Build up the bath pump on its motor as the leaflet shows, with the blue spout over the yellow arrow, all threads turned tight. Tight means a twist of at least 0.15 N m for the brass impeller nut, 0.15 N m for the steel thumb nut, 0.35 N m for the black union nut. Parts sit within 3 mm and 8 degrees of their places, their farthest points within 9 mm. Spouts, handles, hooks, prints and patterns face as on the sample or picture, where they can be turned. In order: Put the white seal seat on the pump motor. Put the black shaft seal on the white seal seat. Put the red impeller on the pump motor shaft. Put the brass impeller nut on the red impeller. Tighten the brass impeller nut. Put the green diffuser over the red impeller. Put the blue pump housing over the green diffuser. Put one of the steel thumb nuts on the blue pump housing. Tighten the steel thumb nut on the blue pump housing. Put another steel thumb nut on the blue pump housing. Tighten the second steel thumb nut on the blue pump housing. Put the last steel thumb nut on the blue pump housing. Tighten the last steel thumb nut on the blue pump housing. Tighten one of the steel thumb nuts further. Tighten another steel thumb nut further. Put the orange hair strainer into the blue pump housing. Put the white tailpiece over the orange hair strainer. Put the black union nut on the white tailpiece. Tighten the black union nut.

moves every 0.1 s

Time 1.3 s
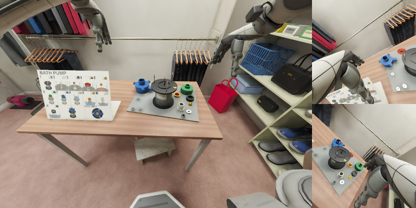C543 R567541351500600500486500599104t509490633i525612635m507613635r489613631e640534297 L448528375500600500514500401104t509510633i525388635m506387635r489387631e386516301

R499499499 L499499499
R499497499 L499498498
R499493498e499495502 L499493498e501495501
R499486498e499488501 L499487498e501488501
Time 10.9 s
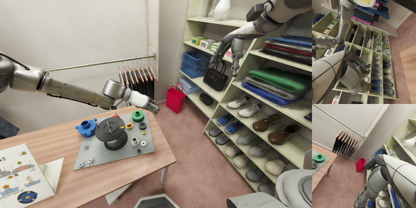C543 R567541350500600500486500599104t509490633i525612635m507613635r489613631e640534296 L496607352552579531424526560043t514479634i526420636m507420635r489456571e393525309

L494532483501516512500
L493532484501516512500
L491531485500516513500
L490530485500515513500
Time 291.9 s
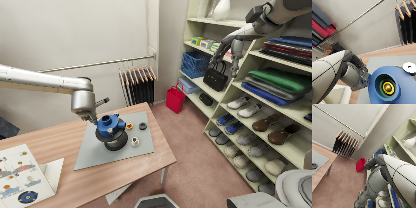C543 R567542351500600500486500599104t509490633i525612635m507613635r489613631e640534296 L415616342499600500580500440019t516468634i525431635m507434635r489455562e375516290

Lt499505500m500492500r500501504
Li500497500m500492500r500501506
L500500498t500501501m500496500r500501506
L500493498m500500501r500501505
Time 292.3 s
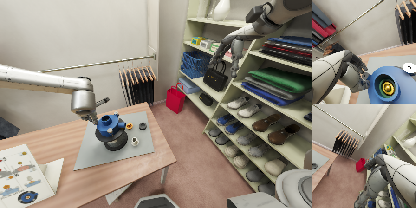C543 R567542350500600500486500599104t509490633i525612635m507613635r489613631e640534296 L415616342499600500580500440030t515472634i525427635m507426635r489456568e375516290

L500481498m500501500
L504472501501497499500m500501500r500500502
L512473506501491499500e513486507
L518481511500486500500
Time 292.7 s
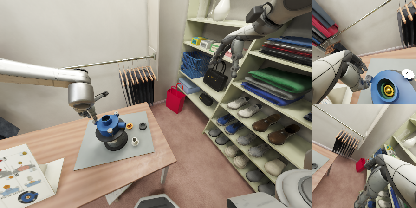C543 R567541350500600500486500599104t509490633i525612635m507613635r489613631e640534296 L417607343500600501584500445029t515472634i525427635m507427635r490457571e376511289

L523491514499482500500
L524497515499481500500
L524500514500480500500
L523500513500480500500
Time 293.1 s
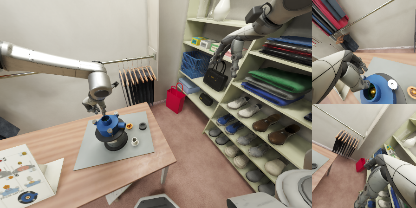C543 R567542350500600500486500599104t509490633i525612635m507613635r489613631e640534296 L426605349500600500595500469029t515472634i525427635m507427635r489457571e388512300

L523499513500480500500
L523499514500481500500
L524501514501481500500
L521507512501485500500
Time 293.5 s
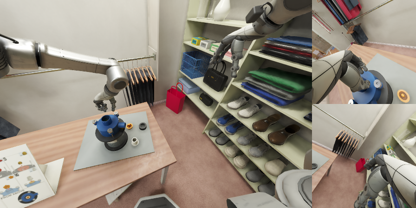C543 R567542350500600500486500599104t509490633i525612635m507613635r489613631e640534296 L436605355500600500600500497029t515472634i525427635m507427635r490457571e400516310

L514516508
L506517503500498500500
L501510500
hold
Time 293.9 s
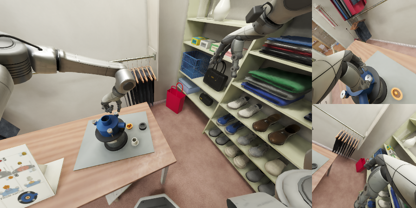C543 R567542350500600500486500599104t509490633i525612635m507613635r489613631e640534296 L440611358499600500600501504029t515472634i525427635m507427635r489457571e405521314

hold
hold
hold
L499504499
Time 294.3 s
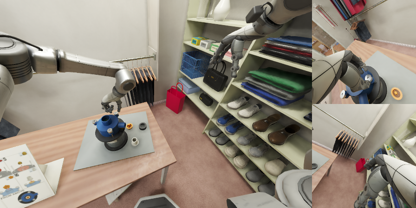C543 R567542350500600500486500599104t509490633i525612635m507613635r489613631e640534296 L440611358500600500600500504029t515472634i525427635m507427635r489457571e405521314

L499510499
L499513499
L499512499
hold
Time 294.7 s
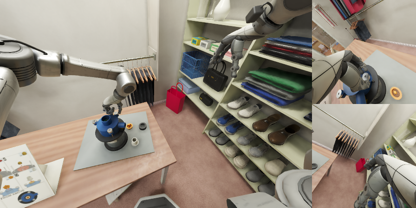C543 R567542350500600500486500599104t509490633i525612635m507613635r489613631e640534296 L441616358500600500600500504029t515472634i525427635m507427635r489457571e406524315

L499502498
hold
hold
L499499499500501499500t500498500i500502500m500501500
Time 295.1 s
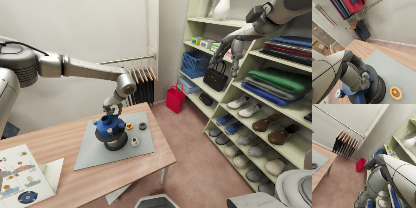C543 R567542350500600500486500599104t509490633i525612635m507613635r489613631e640534296 L440616358500600500600500504029t515472634i525427635m507427635r489457571e406525316

L500499499500503499500t501495500i500505500m500505500
L500499499500506500500
L499499499500511500500t501496500i500505500m500505500
L499499499500525500500t501496500i500505500m500502500
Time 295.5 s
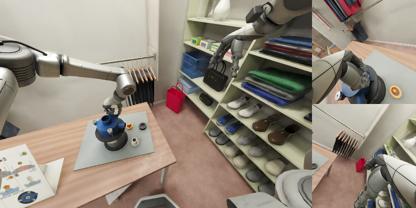C543 R567542350500600500486500599104t509490633i525612635m507613635r489613631e640534296 L441616358500600500600500495020t516467634i525432635m507431635r489457571e405524315

L499499498501540500500t500494498i500503499m500503499e487484489
L499499498501548500500t502479493i499509497m499509496r500500498
L499499498500548500500t504465484i498515493m499517492r500500497
L499499498500543500500t505458478i497520491m499521489r500500497
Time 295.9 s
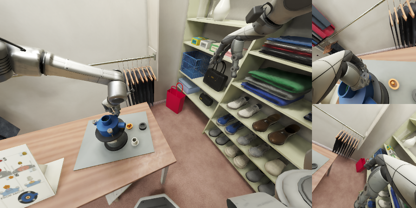C543 R567542350500600500486500599104t509490633i525612635m507613635r489613631e640534296 L441617358500600500579500438015t516465634i526435635m506433635r490457570e397517309

L499498498500535500500t505459479r500500497
L499498499500525500500t505459479i496519492m499521490r500500497
L499498499501518499500t505460479r500500497
L499498499501512499500t505461480m499520490r500500497
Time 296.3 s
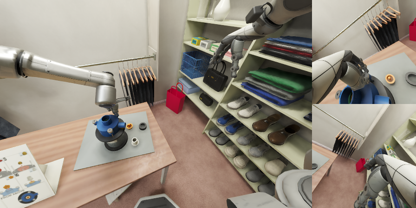C543 R567542350500600500486500599104t509490633i525612635m507613635r489613631e640534296 L441617357500600500548500412013t516464633i526436634m505434635r490456566e390516303

L498498499500508500500t504464482i496517493m501517491r500499497
L498498499500504500500t503466484m502516492r500499497
Lt503468486i497515494m501515493r500499497
Lt503469487
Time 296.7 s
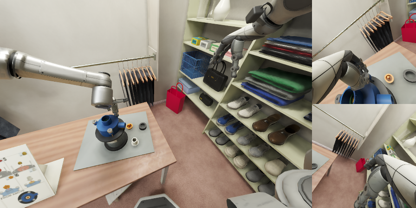C543 R567542350500600500486500599104t509490633i525612635m507613635r489613631e640534296 L441617357500600500541500409014t516464633i526435635m507433635r489455562e388515302

Lt502472489i498513496m499514494r500499498
Lt502472488i497513495r499498499
L499498499500504500500t502473489
L499498499500509500500t502474489i497512495m500513494
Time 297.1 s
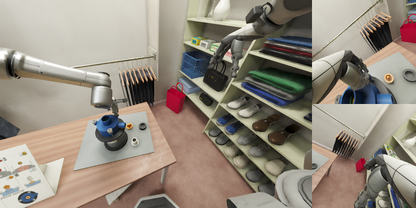C543 R567542350500600500486500599104t509490633i525612635m507613635r489613631e640534296 L441616357500600500538500407014t516464634i526435635m506433635r489453560e387515301

L498498498500517500500t502472488i497513495m500514493
L498499498500524500500t502470488i497514495m500515493e486498487
L498498498500529499500t502469486i497515494m500516492
L498498498500530499500t502467485i497516493
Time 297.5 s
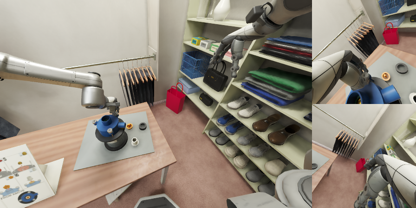C543 R567542350500600500486500599104t509490633i525612635m507613635r489613631e640534296 L441616357500600500504500400014t516464633i525434635m506433635r489453560e382514296

L498498499501525499500t502468486e490495488
L499498499501519500500t502468486
L499498499500513500500t502466485i498517494m499517492
L499498499500508500500t502466484
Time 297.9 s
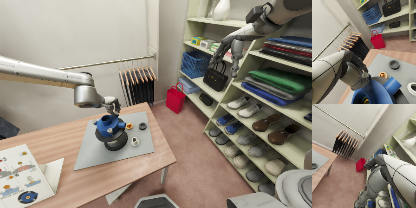C543 R567542350500600500486500599104t509490633i525612635m507613635r489613631e640534296 L441617357500600500479500402014t516464633i526435635m506433635r489453560e379512293

L499498499500504499500t502466484
Lt502467485
Lt502469486i496515494
Lt501470487m501515493
Lt501477491i497511496m500511495
L499498499500499500500t500492498i500504499m500504499
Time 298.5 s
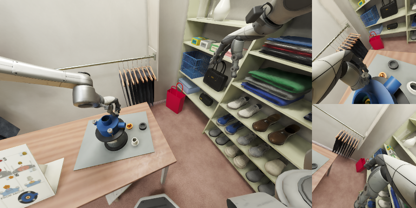C543 R567542350500600500486500599104t509490633i525612635m507613635r489613631e640534296 L441616357500600500477500403014t516464634i526435635m506433635r489453560e379512292

L499498498500497500500t500499500i501500500m499500500
L498499498500494501500t500500499
L499499498500489500500t500500499i500499499m500500499
L499499498500473500500t500500499m500500499
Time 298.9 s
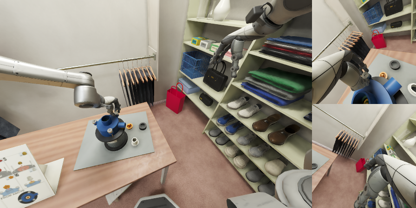C543 R567542350500600500486500599104t509490633i525612635m507613635r489613631e640534296 L441616357500600500485500401018t516466633i527433635m506432635r489453560e379513293

L499500499500457500500t500502500i500497500m500497500
L500499500500449500500t499506500i499494500m500494500r500501503e531505530
L500499500500447501500t499506501i499494500m501494500r500501506
L500499499500447501500i499495500m501497500
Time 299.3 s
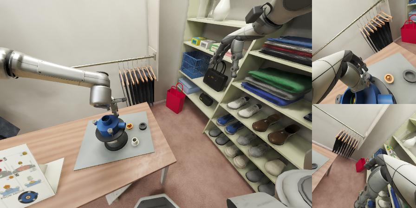C543 R567542350500600500486500599104t509490633i525612635m507613635r489613631e640534296 L440616358501600500549500413027t515471633i526428635m506427635r489454563e389515303

L501500499500447501500i499499500m501500500r500501506
L500500499499447501500r501501505
L500500498499450501500r501502504
L500500498500468501500r500501503
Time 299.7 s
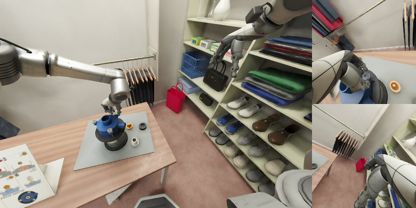C543 R567542350500600500486500599104t509490633i525612635m507613635r489613631e640534296 L440616357500600500595500469030t515473634i525426635m507427635r489456570e401521312

L500500498500487500500
Lr500500501
hold
L499499499500501500500t500498500m500501500
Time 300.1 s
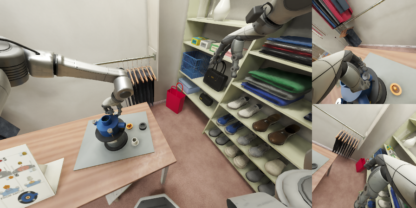C543 R567542350500600500486500599104t509490633i525612635m507613635r489613631e640534296 L440616357500600500598500480030t515473634i525427635m507427635r489456571e402523314

L500500500500502500500t501495500i500503500m500504500
L500500500500503500500i500507500m500504500
L500499500500506500500t501496500i500509500m500505500
L499499499500510500500t501496500i500503500m500505500
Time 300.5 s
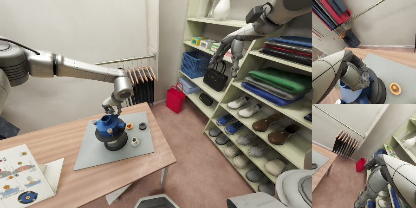C543 R567542350500600500486500599104t509490633i525612635m507613635r489613631e640534296 L441616358500600500597500476021t515468634i526432635m507431635r489456571e402522313

L499499498500516500500t500501500i500501500e496493496
L499499498500522500500t501492498i499503499m500503499r500500499
L499499498500527500500t502476491i498512496m500509495r500500497
L500499498500529500500t504463483i497519493m499516491
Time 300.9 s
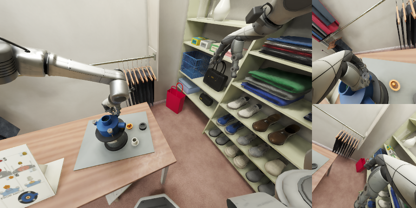C543 R567542350500600500486500599104t509490633i525612635m507613635r489613631e640534296 L441617358500600500586500448017t516466634i525433635m507434635r489456570e399519310

L499499498501525500500t505459479i497522491m499519490r500500497
L499498499501518499500t505460480i496523491r500500497
L499498499500512499500t505461480m499519490r500500497
L499498499500508500500t504463482i496521491m499518491r500500497
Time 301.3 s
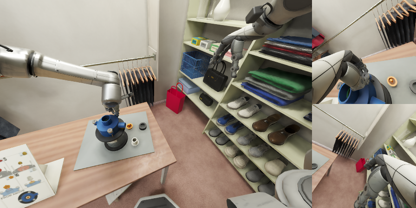C543 R567542350500600500486500599104t509490633i525612635m507613635r489613631e640534296 L441617357500600500569500428014t516464633i525433635m507434634r489456567e394517307

L499499499500504500500t503470487i499519493m500513494r500500497
Lt503469487m501513494r500499497
Lt502472489i497516495m500512495r500499497
L499499499500500500500t502474490i497514495m500511495r500499497
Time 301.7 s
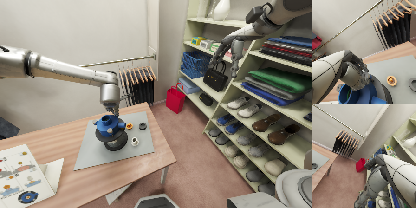C543 R567542350500600500486500599104t509490633i525612635m507613635r489613631e640534296 L441617358500600500565500424014t516465633i527435635m506435634r489455563e393517306

L499499499500502500500t501478492i497512496m500509496r500499498
L499499499500513500500t501479493i498512496
L499499498500524500500t501480493i497511496m500508497r500498499
L499499498500530500500t501479493
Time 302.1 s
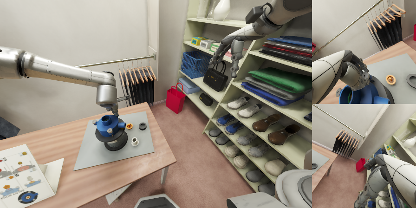C543 R567542350500600500486500599104t509490633i525612635m507613635r489613631e640534296 L441617357500600500551500414015t516465634i526434635m506434635r489454561e389516303

L499499498500531500500t501475491i497513495m500510496e479496482
L499499498500532499500t502470488i497516494m500513494
L499499498500531499500t503466484i497519492m499515492
L499499498500525499500t503467485
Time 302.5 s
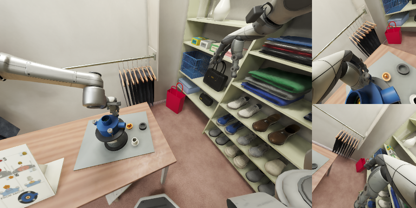C543 R567542350500600500486500599104t509490633i525612635m507613635r489613631e640534296 L441616357500600500508500400014t516464634i526434635m506434635r489453560e381515296

L499499498500518500500t502468486m499515493e493497492
L500498499500512500500t502468485
L500498499500508500500t502468485
L500498499501504499500t501471487i496516493m501513494
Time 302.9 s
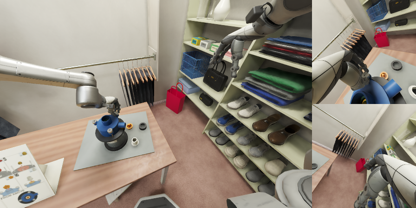C543 R567542350500600500486500599104t509490633i525612635m507613635r489613631e640534296 L441616357499600500488500401013t516464633i527435635m505435634r489453560e379514293

Lt500479492i496512495m501509496
Lt500480493i496512496
Lt500480493i497512496m500508497
Lt500478492i498513495m500509496
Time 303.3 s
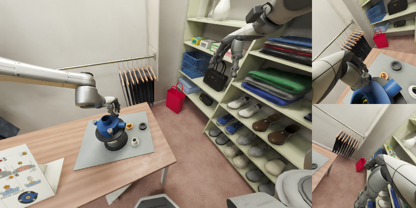C543 R567542350500600500486500599104t509490633i525612635m507613635r489613631e640534296 L441616357500600501487501401015t516465634i526434635m506434635r489453560e379514293

Lt500478492
L500498498t500477492
Lt500475491i497514495m500511496
Lt500474490i496515495m500511495
Lt500474490
